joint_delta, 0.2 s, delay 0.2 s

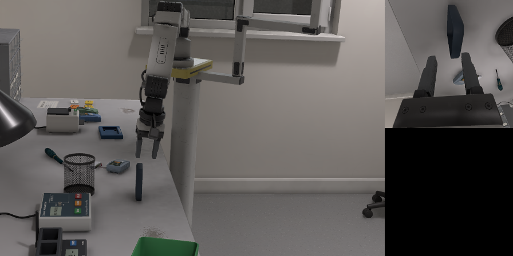R joints -19 74 48 -7 63 -15, 689 177 129, -3 -13 -99, 60 -79 8, 34. Camera 2176 880 666, -90 -35 -27, -37 93 6

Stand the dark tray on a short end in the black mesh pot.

R535492536570431523500
